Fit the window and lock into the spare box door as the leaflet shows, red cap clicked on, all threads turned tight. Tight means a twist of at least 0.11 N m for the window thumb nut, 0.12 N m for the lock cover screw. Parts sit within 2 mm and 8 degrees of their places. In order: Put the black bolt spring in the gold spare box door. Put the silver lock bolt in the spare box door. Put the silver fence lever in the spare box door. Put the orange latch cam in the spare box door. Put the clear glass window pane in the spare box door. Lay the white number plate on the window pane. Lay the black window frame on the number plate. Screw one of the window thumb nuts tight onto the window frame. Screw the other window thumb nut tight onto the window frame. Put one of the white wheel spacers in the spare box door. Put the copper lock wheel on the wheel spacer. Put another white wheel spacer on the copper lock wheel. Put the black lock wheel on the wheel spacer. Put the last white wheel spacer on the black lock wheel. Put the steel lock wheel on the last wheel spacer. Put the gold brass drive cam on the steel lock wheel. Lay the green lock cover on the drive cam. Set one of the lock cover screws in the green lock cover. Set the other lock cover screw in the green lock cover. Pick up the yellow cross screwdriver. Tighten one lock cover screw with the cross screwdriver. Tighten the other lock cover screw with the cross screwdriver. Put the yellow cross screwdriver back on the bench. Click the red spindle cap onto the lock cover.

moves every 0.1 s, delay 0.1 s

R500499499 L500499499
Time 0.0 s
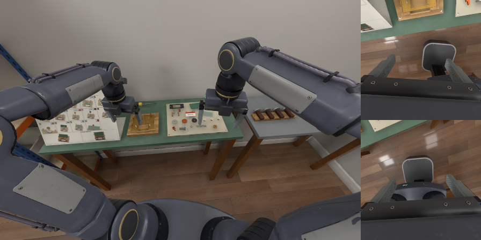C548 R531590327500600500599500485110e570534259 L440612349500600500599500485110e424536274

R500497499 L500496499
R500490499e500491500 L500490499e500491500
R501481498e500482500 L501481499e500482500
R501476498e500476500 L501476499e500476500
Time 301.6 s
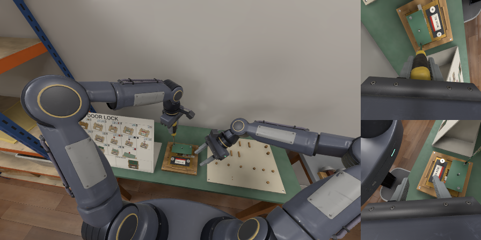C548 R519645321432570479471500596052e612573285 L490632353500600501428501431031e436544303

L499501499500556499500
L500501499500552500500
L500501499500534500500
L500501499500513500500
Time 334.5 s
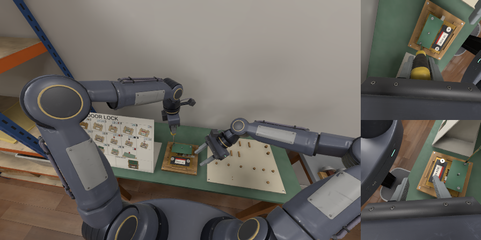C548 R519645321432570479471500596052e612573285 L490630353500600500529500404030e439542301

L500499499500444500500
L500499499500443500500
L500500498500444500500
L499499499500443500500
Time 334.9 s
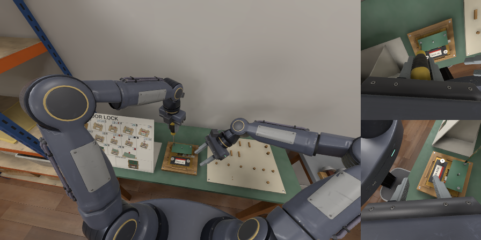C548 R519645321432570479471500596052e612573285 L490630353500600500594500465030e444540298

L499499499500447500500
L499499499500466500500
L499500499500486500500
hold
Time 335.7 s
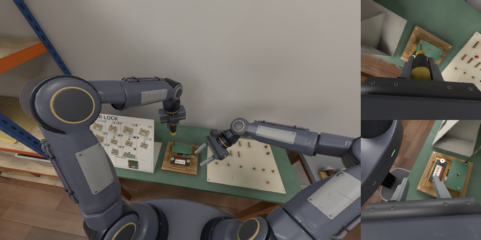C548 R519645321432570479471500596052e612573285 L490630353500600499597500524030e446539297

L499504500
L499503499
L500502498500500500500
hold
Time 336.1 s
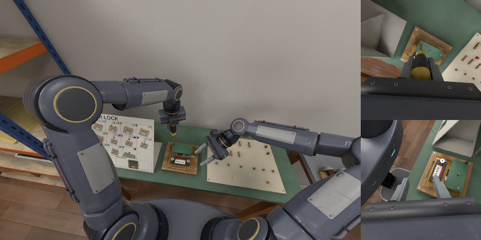C548 R519645321432570479471500596052e612573285 L490632353500600500597500524030e447539297

hold
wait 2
L500502498499503500500
L500502498500522500500
L500502498499542499500
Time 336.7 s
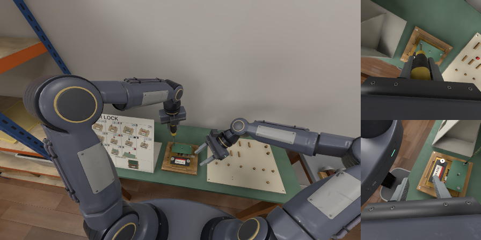C548 R519645321432570479471500596052e612573285 L490632353499600500597501523030e447539297

L499502498499554499500
L499502499499555499500
L500502498500557500500
L500502498500556500500
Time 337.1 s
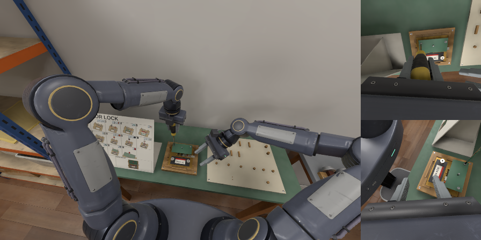C548 R519645321432570479471500596052e612573285 L490632353499600500591501458030e444540299

L500502498499556500500
L499501499499555500500
L499501499499556500500
L499501498500556499500
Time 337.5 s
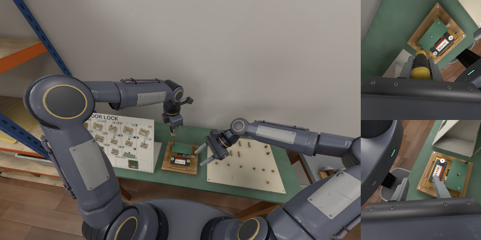C548 R519645321432570479471500596052e612573285 L490632353499600501526501403030e439542302

L499501498500557500500
L500501499500557500500e489508510
L500501499499556500500
L499501499499555499500
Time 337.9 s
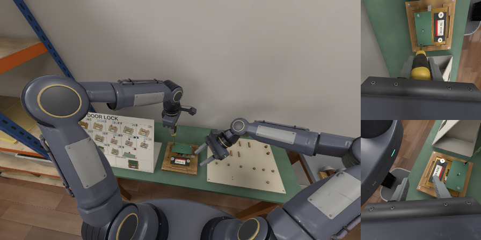C548 R519645321432570479471500596052e612573285 L490632353500600501458501409030e436544304

L499501499500556499500
L500501498500553500500
L500501499500534500500
hold
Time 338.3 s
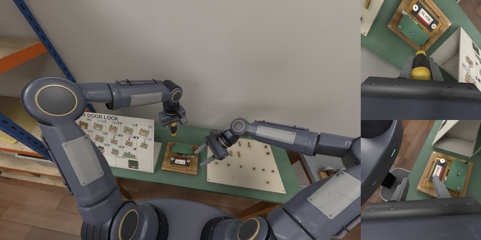C548 R519645321432570479471500596052e612573285 L490632353500600501407500463030e432547307

L500501499499503499500
hold
hold
L500498498
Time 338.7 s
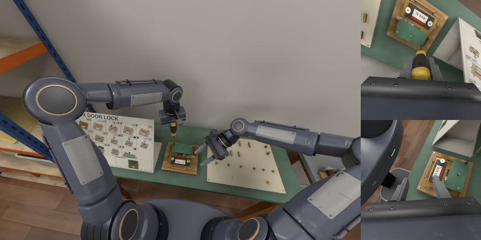C548 R519645321432570479471500596052e612573285 L490632353500600500403500476030e432547307

L500496498500496499500
L500495498500477499500
L500496499500457500500
L499498500500446500500
L500499500500444500500
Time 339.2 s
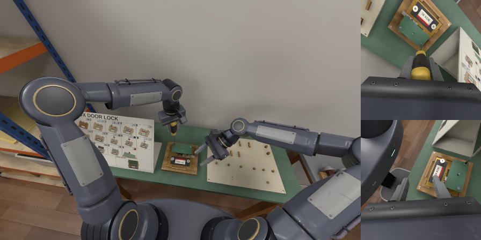C548 R519645321432570479471500596052e612573285 L490631353500600500420500440030e434545305

L500499499500443500500
L499499499500444500500
L499499499500443500500
L499499499500442500500
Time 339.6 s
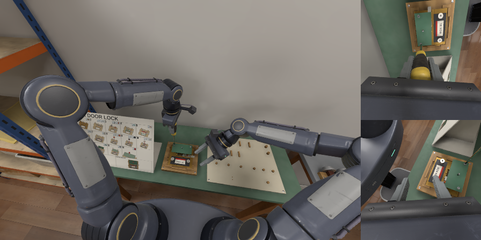C548 R519645321432570479471500596052e612573285 L490631353500600500487500401030e437543302

L500499499500443500500
L500499499500444500500
L499499499500443500500
L499499499500444500500
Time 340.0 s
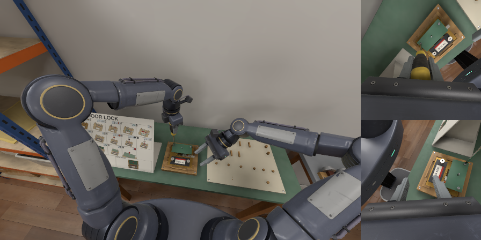C548 R519645321432570479471500596052e612573285 L490631353500600500556500417030e440541300

L499499498500444500500
L500499498500443500500
L500499499500443500500
L500499499500446500500
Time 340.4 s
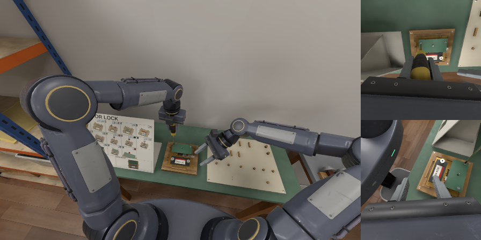C548 R519645321432570479471500596052e612573285 L490631353500600500600500492030e445539298

L499499499500466500500
L499500499500486500500
hold
hold
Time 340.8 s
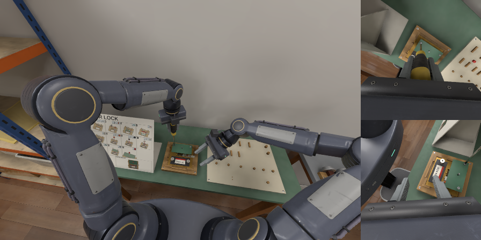C548 R519645321432570479471500596052e612573285 L490631353500600500595500533030e447539297

hold
L499500499
L499502499
L499503499500501500500
L499503499500507500500
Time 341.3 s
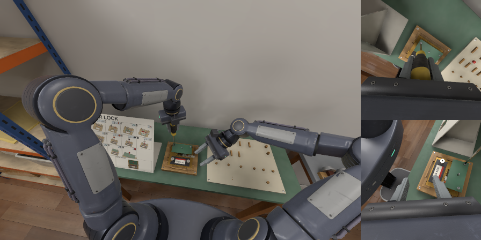C548 R519645321432570479471500596052e612573285 L490632353499600500595500532030e447539297

L500502498500517500500
L500501498500532500500
L500501498499545500500
L499501499499552500500
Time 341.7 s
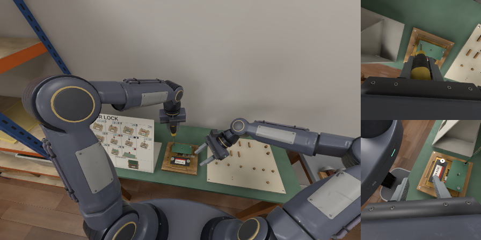C548 R519645321432570479471500596052e612573285 L490632353499600501600501501030e446539298

L499501499499553500500
L499501499499554500500
L500501499499554500500
L500501498500553500500
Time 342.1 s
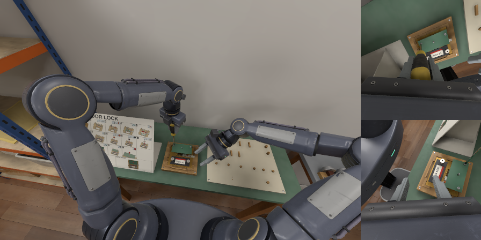C548 R519645321432570479471500596052e612573285 L490632353499600501568501427030e441541300

L499501498500554500500
L499501499499554500500
L499501499499553500500
L500500499500553500500
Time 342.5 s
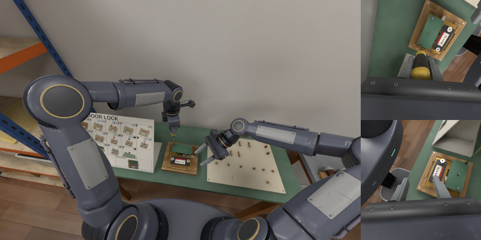C548 R519645321432570479471500596052e612573285 L490632353500600500509501400030e439542302

L500500498500554500500
L500500499500554500500
L499500499499553500500
L499500499499553500500e489509510
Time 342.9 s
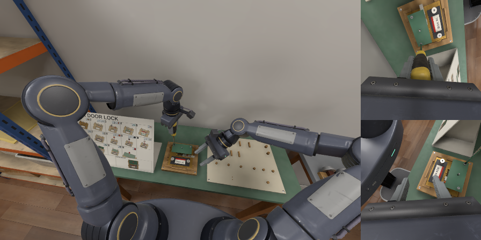C548 R519645321432570479471500596052e612573285 L490632353500600500430500428030e435545305

L499500499500549499500
L500500499500533499500
L500500499
L500500499500502500500
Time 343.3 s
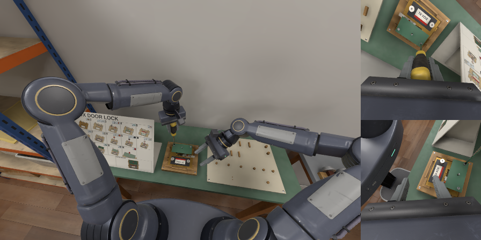C548 R519645321432570479471500596052e612573285 L490632353500600500406500467030e432547307

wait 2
L500498499
L500496499500496500500
L500495499500478500500
L500497499500457500500
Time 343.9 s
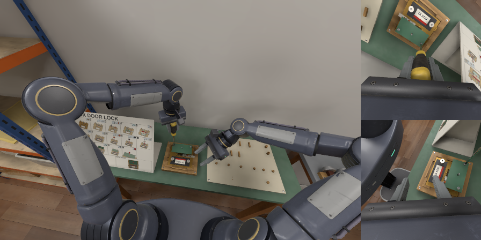C548 R519645321432570479471500596052e612573285 L490632353500600500407500463030e432547306

L500499499500445500500
L500499499500444500500
L499499499500444500500
L499499499501444500500
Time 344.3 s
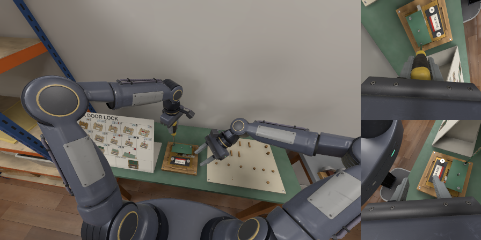C548 R519645321432570479471500596052e612573285 L490631353500600500449500414030e435545304

L499499498500443500500
L500499499500442500500
L500499499500443500500
L500499499500442500500
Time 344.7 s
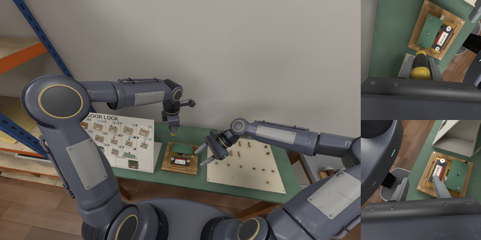C548 R519645321432570479471500596052e612573285 L490631353500600500537500407030e440542301

L499499499500444500500
L499499499500443500500
L499499499500444500500
L500499499500442500500
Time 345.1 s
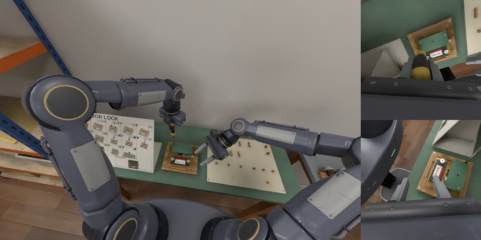C548 R519645321432570479471500596052e612573285 L490631353500600500592500462030e443540299

L500499499500443500500
L500499499500448500500
L499499498500466500500
L499499499500486500500
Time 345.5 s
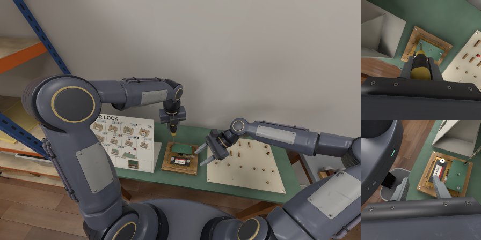C548 R519645321432570479471500596052e612573285 L490631353500600499593500536030e447539297

hold
hold
L499500499
hold
L499502498
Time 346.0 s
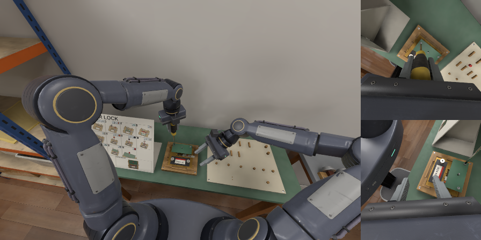C548 R519645321432570479471500596052e612573285 L490631353500600499591500541030e447539297

L500503498500501500500
L500503499500507500500
L500502499500517500500
L500502499500532500500
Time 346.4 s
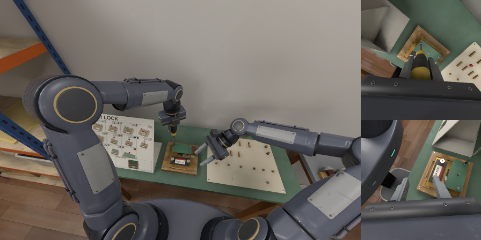C548 R519645321432570479471500596052e612573285 L490632353499600500593501537030e447539297

L500501498500545500500
L499501499499552500500
L499501499499554499500
L499501499499553499500
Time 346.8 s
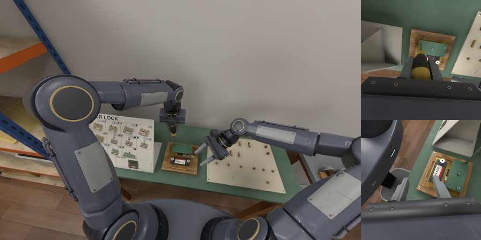C548 R519645321432570479471500596052e612573285 L490632353499600500596501473030e443540299

L500501498500554500500
L500501498500553500500
L500501499500551500500
L499499499500496500500
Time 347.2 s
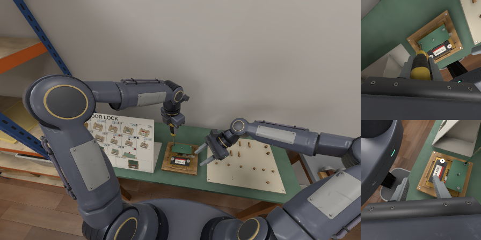C548 R519645321432570479471500596052e612573285 L490632353499600501553501415030e440542301

hold
L500499499
hold
hold
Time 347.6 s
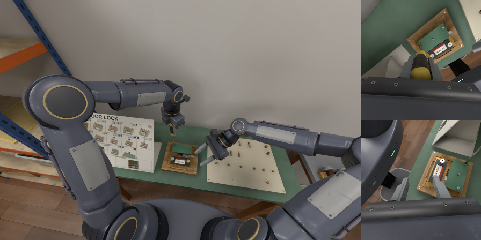C548 R519645321432570479471500596052e612573285 L490632353499600501563501422030e441541301

L500500499500504500500
L500501498500509500500
L500501498500512499500
L500501498500512499500
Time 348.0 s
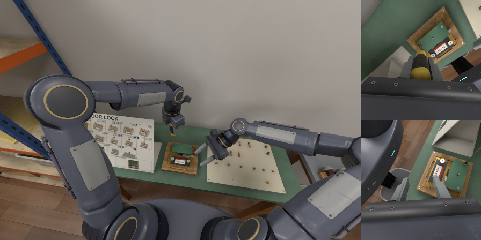C548 R519645321432570479471500596052e612573285 L490632353499600501557502418030e441542301

L499501499500508499500
hold
hold
L500501499500501500500
